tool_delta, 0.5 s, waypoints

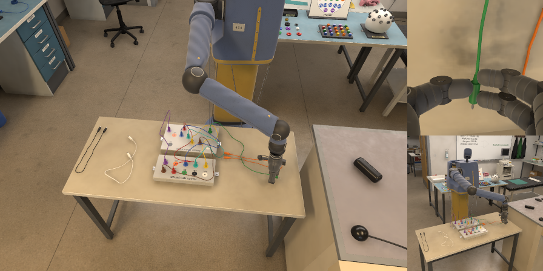R 363 1213 739, 12 99 -4, 34 0 94, 4, tips 0 -14 158, 15 12 159, -15 13 160. Base. Camera 1249, 0 77 64, 100 0 0

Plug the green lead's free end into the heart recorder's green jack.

R500500489500500500496t500508496i500495498m500493497 B500500500
